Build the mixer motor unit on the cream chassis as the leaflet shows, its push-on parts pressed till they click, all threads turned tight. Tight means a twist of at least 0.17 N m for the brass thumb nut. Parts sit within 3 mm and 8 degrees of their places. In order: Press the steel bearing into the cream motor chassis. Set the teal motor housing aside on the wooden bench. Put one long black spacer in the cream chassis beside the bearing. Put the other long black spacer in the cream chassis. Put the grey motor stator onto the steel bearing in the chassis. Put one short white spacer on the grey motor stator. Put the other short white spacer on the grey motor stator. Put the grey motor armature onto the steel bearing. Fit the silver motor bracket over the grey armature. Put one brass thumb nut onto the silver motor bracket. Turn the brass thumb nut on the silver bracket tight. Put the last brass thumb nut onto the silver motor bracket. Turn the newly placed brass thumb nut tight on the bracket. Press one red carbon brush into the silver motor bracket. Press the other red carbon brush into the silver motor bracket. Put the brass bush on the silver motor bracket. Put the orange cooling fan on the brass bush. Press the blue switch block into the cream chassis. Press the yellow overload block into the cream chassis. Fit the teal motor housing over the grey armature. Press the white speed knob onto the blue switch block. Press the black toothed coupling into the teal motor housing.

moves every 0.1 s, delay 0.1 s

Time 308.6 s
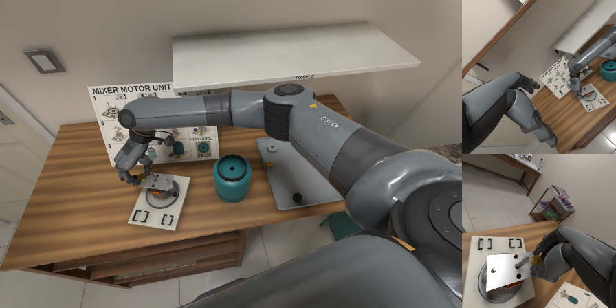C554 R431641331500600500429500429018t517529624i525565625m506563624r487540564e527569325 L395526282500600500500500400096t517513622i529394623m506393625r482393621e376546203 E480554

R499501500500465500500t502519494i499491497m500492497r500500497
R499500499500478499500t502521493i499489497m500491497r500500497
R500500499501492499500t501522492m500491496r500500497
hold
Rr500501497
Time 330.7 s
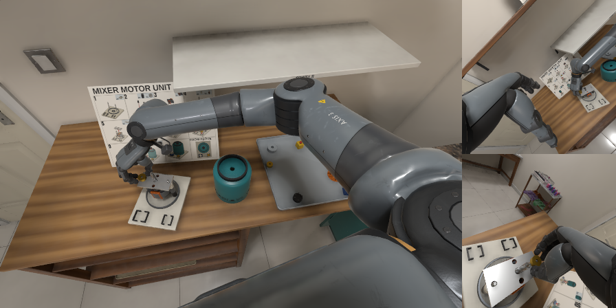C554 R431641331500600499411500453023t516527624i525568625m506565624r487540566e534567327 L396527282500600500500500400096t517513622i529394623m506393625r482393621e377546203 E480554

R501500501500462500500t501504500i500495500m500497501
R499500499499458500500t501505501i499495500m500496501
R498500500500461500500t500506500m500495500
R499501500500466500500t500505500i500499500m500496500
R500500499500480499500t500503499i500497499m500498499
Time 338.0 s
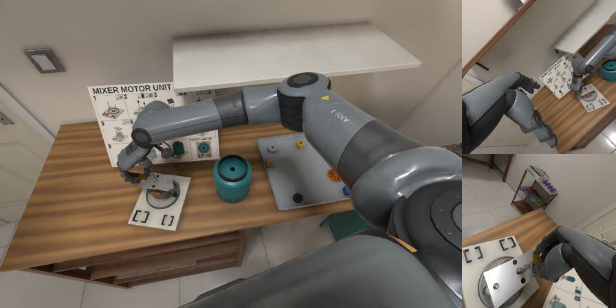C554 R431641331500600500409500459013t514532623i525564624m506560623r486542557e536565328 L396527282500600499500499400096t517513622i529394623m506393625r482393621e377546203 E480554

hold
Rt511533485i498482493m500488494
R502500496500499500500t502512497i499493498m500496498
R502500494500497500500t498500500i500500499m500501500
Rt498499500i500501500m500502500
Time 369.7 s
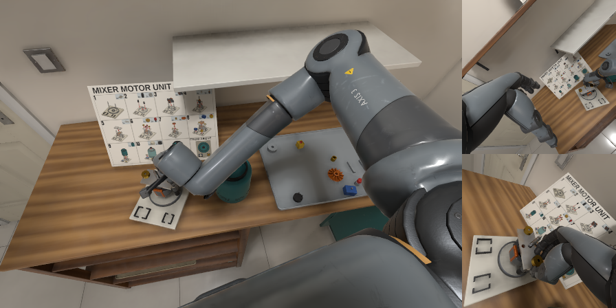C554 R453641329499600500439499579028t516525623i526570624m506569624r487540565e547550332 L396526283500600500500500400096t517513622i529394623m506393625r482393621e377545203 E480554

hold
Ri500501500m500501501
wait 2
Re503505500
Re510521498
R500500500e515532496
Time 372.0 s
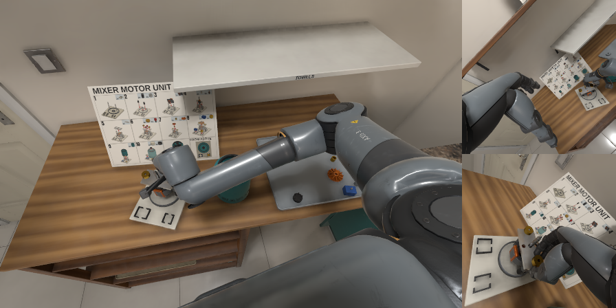C554 R453641329499600500439500579025t517526623i525566624m506568625r487540566e559579324 L396526283500600500500500400096t517513622i529394623m506393625r482393621e377546203 E480554

Rt500503500
Rt500501500i500499500
Rt500505499i500497499m500497499r500500499
Rt500506499r500500497
Rt500507499i500495499m500496499
Rt501508498m500496499r500500497
Rt501510498i500494499m500495499r500500497
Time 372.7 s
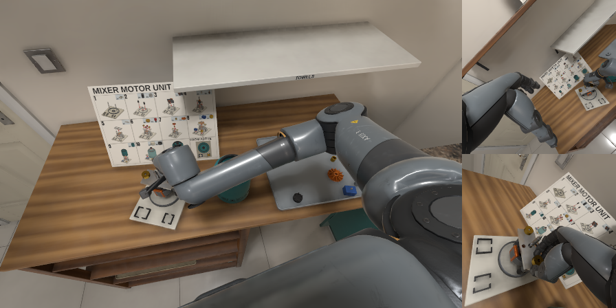C554 R453641329499600500439500579018t517528624i525564624m506563624r487540564e559579324 L396526283500600500500500400096t517513622i529394623m506393625r482393621e377546203 E480554

Rt501511497m500495498
Rt501510497r500500497
R500500500500506500500t501507498i500495498m500497498r500500497
R499499500500527500500i500496499m500498499
R499498501500547500500r500501498
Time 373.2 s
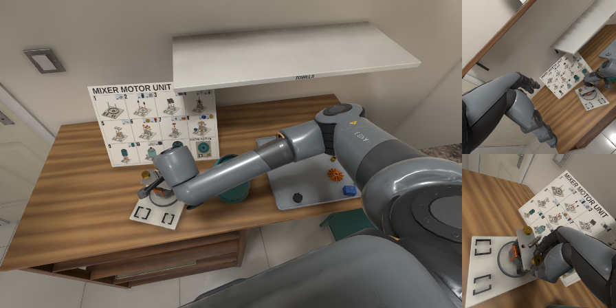C554 R453641329499600500446500584017t517528623i525563624m506562624r487540559e558580324 L396526283500600499500499400096t517513622i529394623m506393625r482393621e376546203 E480554

R499498501500555499500t501510498i500495499m500497499r500501498e454528483
R499498501501555499500t502513496i499494498m500495498
R499498500501549499500t502515496i499493498m500494498r500501499
R499499500501542500500m500495498e463502490
R499499501500541500500t502508498i500496499m500497499e463466513
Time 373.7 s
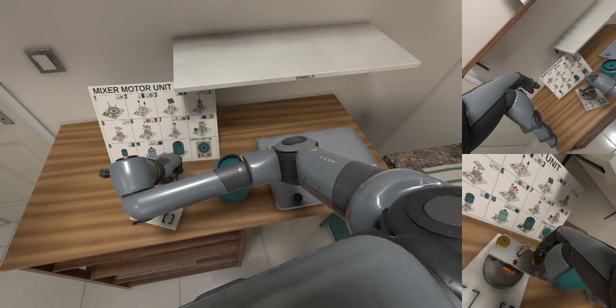C554 R454641330500600499536501593016t516529623i525563625m506562624r487542557e538594314 L396526283500600499500499400096t517513622i529394623m506393625r482393621e377546203 E480554

R500498501500546500500t500501500i500499500m500499500e460446520
R500498502501546500500t500498500i500501500m500501500r500499500e464453511
R500498501500529499500t500498500i500501500
R500498500500505500500t501498500i500503500m500502500e494486504
R500499500500476500500t501498500i500503500m500502499e507475514
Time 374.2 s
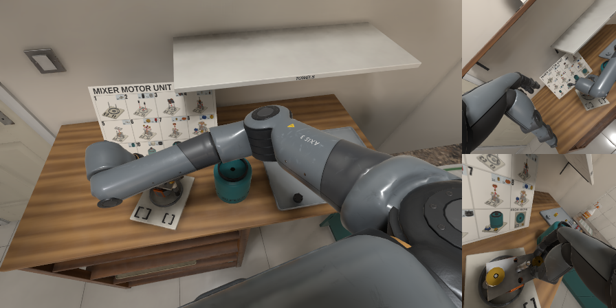C554 R454641330500600500585500553021t515527623i525564625m506564625r487541557e521577319 L396527283500600499500499400096t517513622i529394623m506393625r482393621e377546203 E480554

R501499501500454500500t501493500i501508500m500508499r500500503
R502499500499445500500t500495500m500509499r500499505e528471520
R501500499499444500500t501505500i500496500m500498500r500499509
R500500500499444500500t500506500i500495500m500497501e535472515
R500501500499444500500
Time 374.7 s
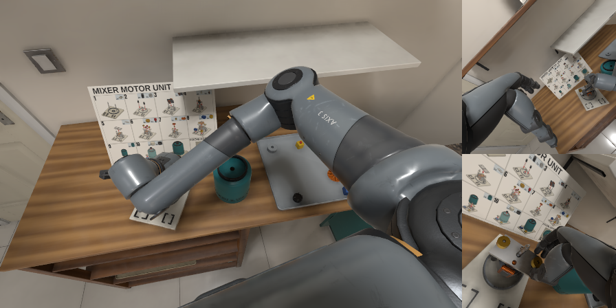C554 R453641330500600500514500599028t517524623i525568625m506570624r487540564e530563328 L396526283500600500500500400096t517513622i529394623m506393625r482393621e376546203 E480554

R501500500500444500500t500499500i500497500m500495500e538474509
R501500500500449501500t500503499m500499499
R501499500499469501500t501509498i500496499m500497498r500500498
R500499500499495501500t501516496i499493498m500495498r500500497e505497500
R499500501500524501500t501516496i499491497m500494498e486507499
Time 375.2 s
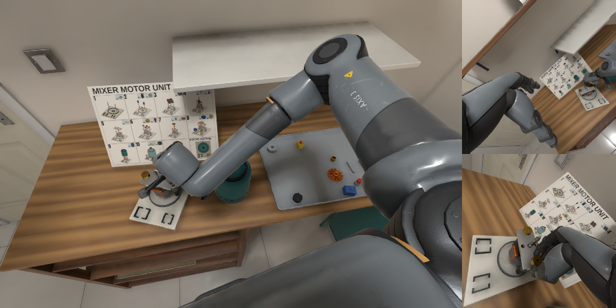C554 R453641329500600500439500580020t517529623i525564625m506565623r487540565e547552332 L396526283500600500500500400096t517513622i529394623m506393625r482393621e376546203 E480554

R498500502500546500500t501512497i499492497m500496499r500500497
R499499502500556500500t502513497i499491498r500500497e462526492
R499499502501558500500t504515496i499491497m500497499
R499500502501558500500r500500497e462527485
R500500502500558500500t503512497i499494498r500500498
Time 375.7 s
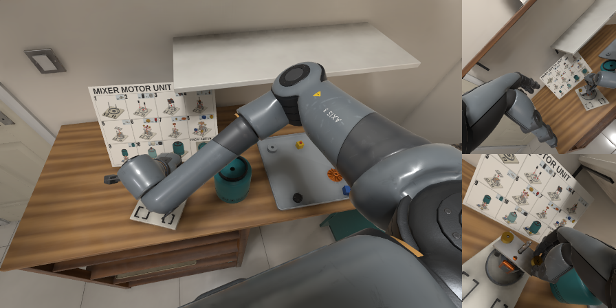C554 R453641330499600500521501598017t515529623i525563624m506562623r487540561e534561329 L396527283500600500500500400096t517513622i529394623m506393625r482393621e377546203 E480554

R500499502500557499500t501504499i500499500m500499500r500500501e466525481
R500500501500552499500t500499500i500501500m500501500e469509485
R500500501501532499500t500499500i500502500m500502500
R500499501501507499500t501498500i500502500m500503500
R500499501500477500500t501498500i500503500m500503500
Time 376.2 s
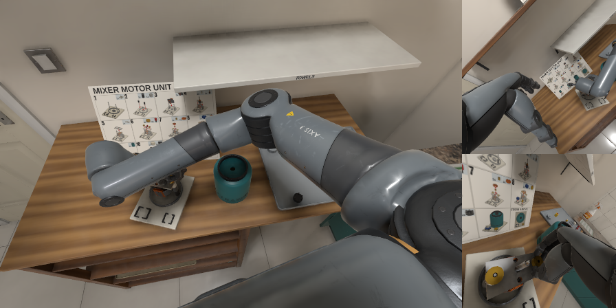C554 R454641330500600500584500554021t514527623i525565624m506564623r487540561e519569321 L396527283500600499500499400096t517513622i529394623m506393625r482393621e377546203 E480554

R501499501500455501500t501494500i501508500m500507500r500500501e520480515
R501500500500446500500t501494500m500506501r500500503
R501500499500444500500t502504500i500496500m500499501r500500505
R501500499500444500500t501506500i500495500m500497501
R501500499499444500500
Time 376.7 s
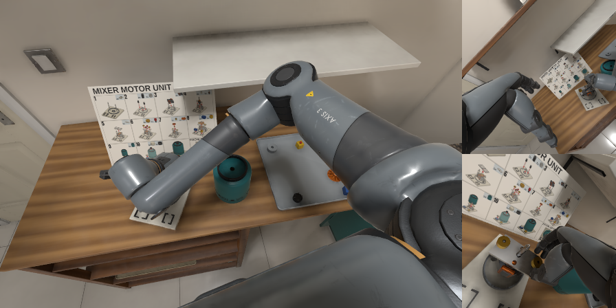C554 R453641330500600500514500599028t516524623i525569625m506569624r487540565e529561328 L396527283500600500500500400096t517513622i529394623m506393625r482393621e376546203 E480554

R500500500499444500500t500499500i500497500m500496500e540475509
R501500500500449501500t500503500i500499500m500499500
R501500500500469501500t501508498i500496499m500498499r500500498
R500500501499494501500t501516496i499493498m500495498r500500497
R499500502499524500500t501516496i499491498m500494498e484509498
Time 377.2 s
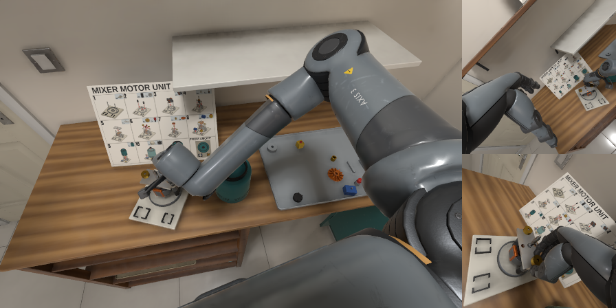C554 R453640329500600500439500579019t517529623i525565625m506565624r487540566e546550332 L396526283500600500500500400096t517513622i529394623m506393625r482393621e376545203 E480554

R498499502500547500500m500495498r500500497e470517496
R498500502501556500500t503515496i499491498m500496499r500500497
R499500502501558500500t504516495e462527489
R499499502500558500500r500500497
R499500502500558500500t503512497i500494498m500498499r500500498e465527483
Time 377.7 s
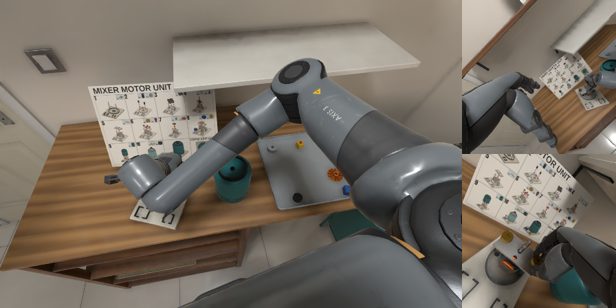C554 R454641330499600499521501598016t515529623i525563625m506561623r487540561e533560329 L396526283500600500500500400096t517513622i529394623m506393625r482393621e377546203 E480554

R499500502501558499500t501503500i500498500m500499500r500500501
R500499502501552499500t500499500i500501500m500501500e470510485
R500500502500532499500i500502500m500502500
R500500501500512499500t501499500i500503500m500502500
R501500500500503500500t501498500i500503500m500502500
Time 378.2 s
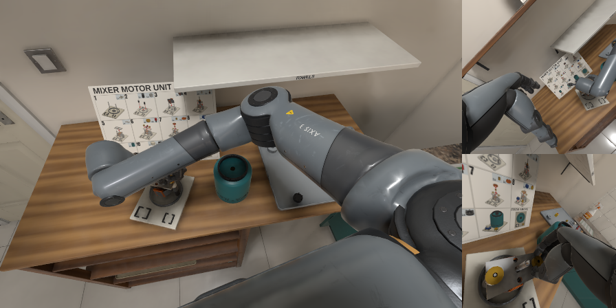C554 R454641330500600500585500553020t514527623i525565625m506563623r487540562e519568322 L396527283500600500500500400096t517513622i529394623m506393625r482393621e377546203 E480554

R501499500t501494500i501507500m500507500r500500501
Rt502492500i501507500m500509501r500500503
Rt502495500m500507501r500500504
R499500500500489500500
R499499501500468500500r500500502e514483511
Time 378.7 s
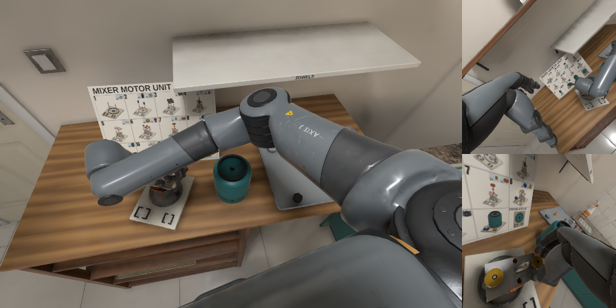C554 R453641330500600500584501554036t516520623i526573625m506572624r487540565e518569321 L396526283500600500500500400096t517513622i529394623m506393625r482393621e377546203 E480554

R501498501500451500500
R502498500500444500500t500501500e528473517
R502500499500443500500t500505500i499494500m500496500
R501500499500444500500t500508500e535473513
R500501499499444500500t500505500m500496500
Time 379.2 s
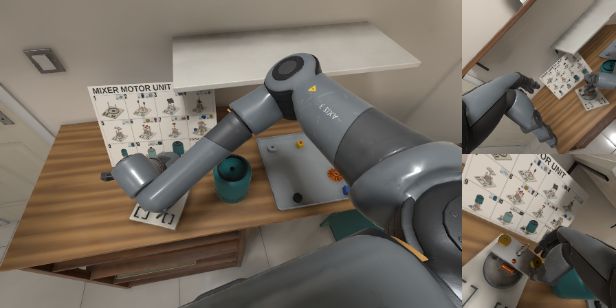C554 R453640330500600500507500600031t517522623i526571625m506571624r487540566e530557328 L396526283500600500500500400096t517513622i529394623m506393625r482393621e376546203 E480554

R500501499499444501500t500504500i499494500m500496500e536476508
R501501500500455501500t500498500m500496500
R501500500500476501500t500498500i500497500m500496500
R500500501499504501500t500504499i500498499m500499500
R499501501499532500500t501512498i500494498m500497499r500500498e480512498
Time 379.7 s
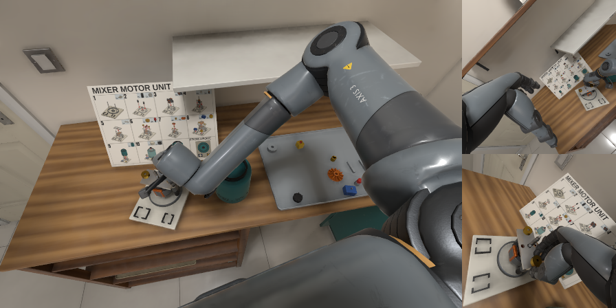C554 R453640329500600500440499580023t517525623i525565625m506565624r487540566e545547332 L396526283500600499500499400096t517513622i529394623m506393625r482393621e376546203 E480554

R498501500500550500500t502518495i499492497m500495497r500500497
R499500500501556500500t502516496i499492498e463523492
R499500501501558500500t503516496i499491498m500496499r500500497
R499499502500558500500t504515496r500500497e465527486
R499499502500557500500t503509498i500495499m500498500r500500499
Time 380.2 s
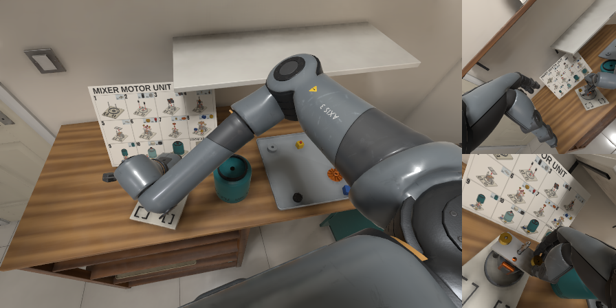C554 R454641330499600500527501596016t514529623i525563625m506562623r487540563e531558329 L396526283500600500500500400096t517513622i529394623m506393625r482393621e377546203 E480554

R499500502501557499500t501501500i500500499m500500499r500500501e470523482
R500499501500547499500t501499500i500502500m500501500r500500502e474511486
R500498501500525499500t501499500i500502500m500502500
R499498502501498500500t501498500i500503500m500502500e498489502
R500499501500469500500t501498500i500503500m500503500e511480510
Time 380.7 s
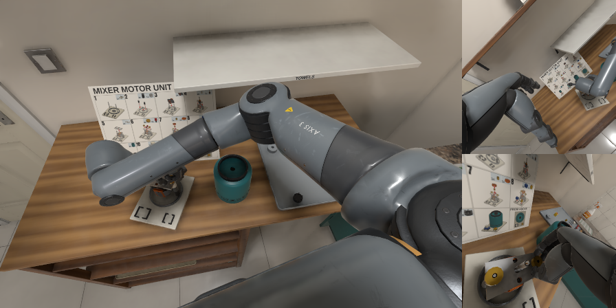C554 R454641330500600500584500554021t515527623i525565625m506564623r487540563e519567322 L396527283500600499500499400096t517513622i529394623m506393625r482393621e377546203 E480554

R501499500500451500500t501494500i501507500m500507500r500500501
R502499499500445500500t501495500m500508501r500500502
R501500499500444500500t502506500i500495500m500498501r500500503
R500500500500443500500t501506500i500495500m500497501
R500501500499444500500
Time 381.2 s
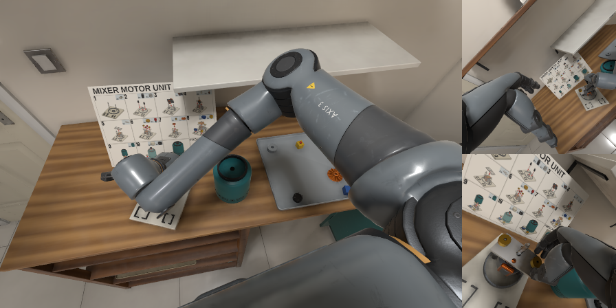C554 R453640330500600500508500600027t516525623i525568625m506569624r487540566e529556328 L396526283500600500500500400096t517513622i529394623m506393625r482393621e376546203 E480554

R501501500499444501500t501500500m500499500e538477508
R501501500500454501500t500504499i500498499
R501500501500476501500t501510498i500495499m500496499r500500498
R500501501499504501500t501516496i499492498m500494498r500500497
R499501501499532500500m500494498e481512498
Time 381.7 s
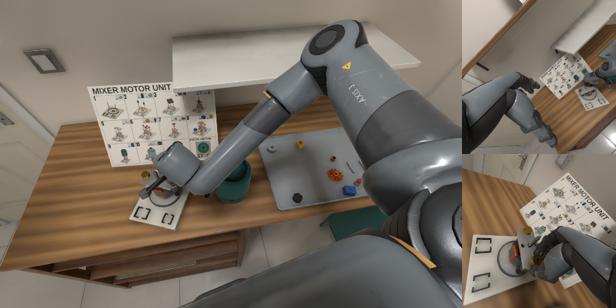C554 R453641329500600500440500580019t517529623i525565624m506565624r487540565e544546332 L396526283500600500500500400096t517513622i529394623m506393625r482393621e376546203 E480554

R498500502500550500500t502515496i499491498m500495498r500500497
R499500502501557500500t503515496i499490498r500500497e463524492
R499500502501558500500
R499500502500558499500t504516495m500497499r500500497e464526486
R500500502500558499500t502509498i500496499m500498500r500500499
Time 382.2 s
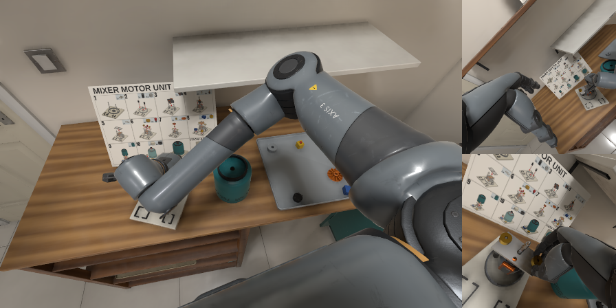C554 R454641330499600500527501596016t515529623i525563625m506562623r487540561e531557329 L396526283500600500500500400096t517513622i529394623m506393625r482393621e377546203 E480554

R500500502501558499500t500501500i500500499m500499500r500500501e470525482
R500500502501547499500t500499500i500501500m500501500e476512486
R500499501500525500500t501499500i500502500m500502500e486498494
R501498501500497500500t501499499i500503500m500502499
R501498501500469500500t501498500i500504500m500502500e510483509
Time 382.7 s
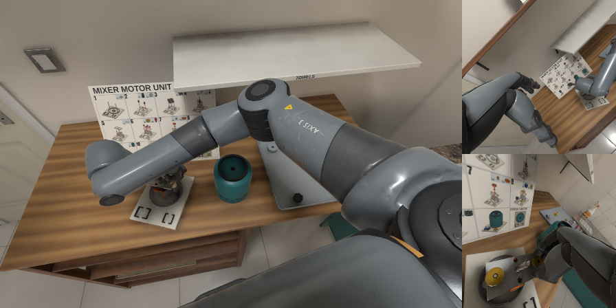C554 R454641330499600500584501554021t515527623i525565625m506564624r487540562e518565322 L396526283500600499500499400096t517513622i529394623m506393625r482393621e377546203 E480554

R501499500500451500500t501493500i501508500m500507500r500500502
R501500499500444500500t501493500m500508501r500500503
R501501499500444500500t501501500i500495500m500498501r500500505
R501500500500444500500t501508500i500495500m500497501r500500503
R500500500500444500500t501503500i500499500m500500501r500500502e538476510
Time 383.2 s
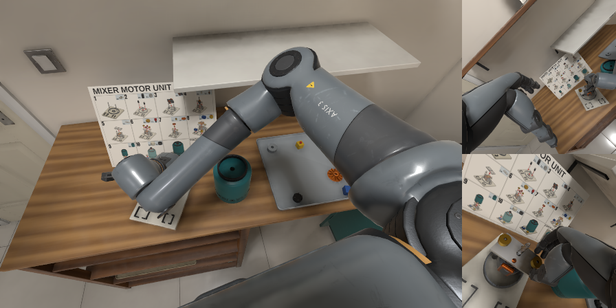C554 R453641330500600500508500600030t516522623i525569625m506568624r487540565e529555328 L396527283500600500500500400096t517513622i529394623m506393625r482393621e376546203 E480554

R500501499499443501500t500505500i500498500m500498500
R501501499499454501500e532484504
R502501500500476501500t501510498i499493499m500494498r500500498
Rt501515496i499491498m500492497r500500497
Rt501515495i499491497
